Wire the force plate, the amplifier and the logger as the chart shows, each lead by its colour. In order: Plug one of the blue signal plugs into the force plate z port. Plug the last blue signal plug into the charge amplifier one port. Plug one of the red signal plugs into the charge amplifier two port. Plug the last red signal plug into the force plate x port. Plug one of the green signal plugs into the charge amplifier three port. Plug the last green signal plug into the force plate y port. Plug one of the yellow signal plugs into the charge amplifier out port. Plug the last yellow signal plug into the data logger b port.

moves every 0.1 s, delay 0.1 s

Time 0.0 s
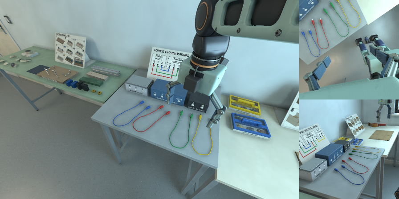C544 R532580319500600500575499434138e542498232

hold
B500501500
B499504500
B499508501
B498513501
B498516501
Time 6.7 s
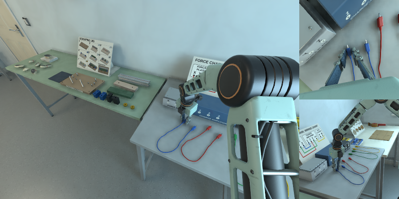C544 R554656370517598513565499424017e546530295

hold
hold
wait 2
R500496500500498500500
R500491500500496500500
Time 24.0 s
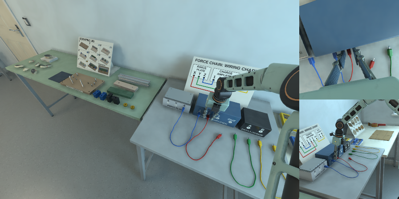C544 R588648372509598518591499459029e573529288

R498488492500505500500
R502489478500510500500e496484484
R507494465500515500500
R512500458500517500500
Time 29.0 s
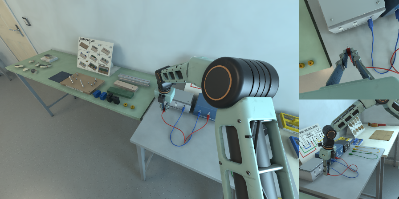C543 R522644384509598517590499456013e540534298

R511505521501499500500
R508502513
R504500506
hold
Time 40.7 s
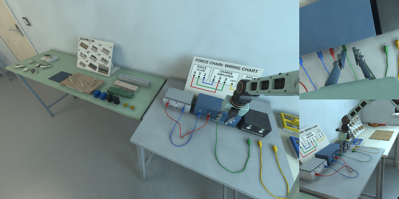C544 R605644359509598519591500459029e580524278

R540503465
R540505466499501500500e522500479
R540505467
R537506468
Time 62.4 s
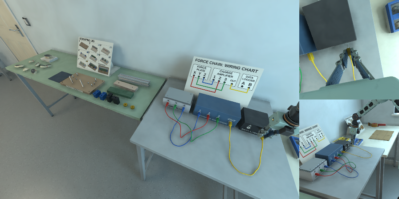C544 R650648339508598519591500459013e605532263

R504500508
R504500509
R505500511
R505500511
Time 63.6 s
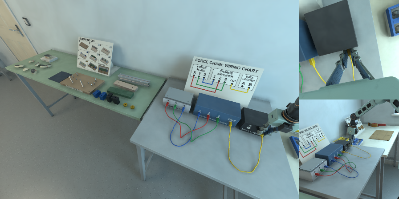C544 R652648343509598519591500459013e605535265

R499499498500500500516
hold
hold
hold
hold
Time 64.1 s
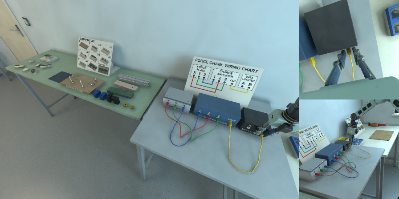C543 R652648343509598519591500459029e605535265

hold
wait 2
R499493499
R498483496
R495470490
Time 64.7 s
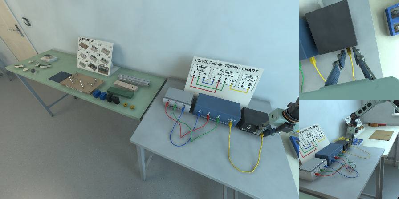C544 R652645342509598519591500459029e605534265

R492462484e489476480
R490460477
R487463471
R485465468
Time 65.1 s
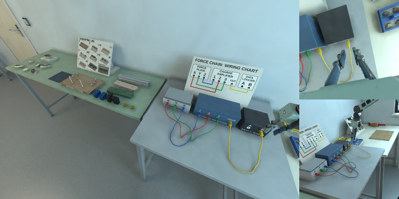C543 R648629334509598519591499459029e599523256

R484466467499500501500
R485469469
R488473473
R491480480
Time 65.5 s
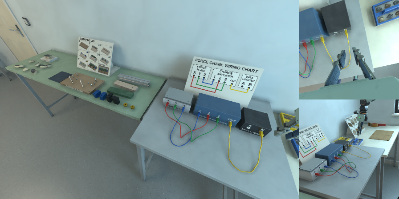C543 R642615321509598519591499459029e588511245

R494488488
R497496495
hold
hold
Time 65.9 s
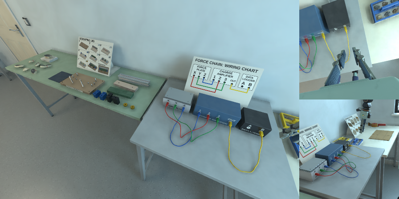C544 R639610316509598519591500459029e582507240

hold
hold
hold
hold
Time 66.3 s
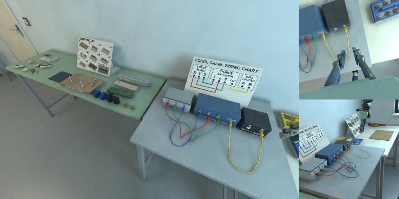C544 R639610316509598518591500459029e582507240

hold
hold
hold
hold
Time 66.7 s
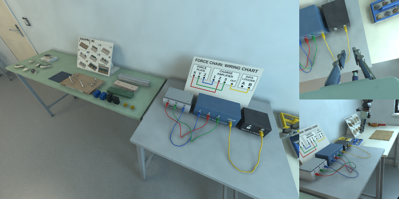C544 R639610316509598518591500459029e582507240

done
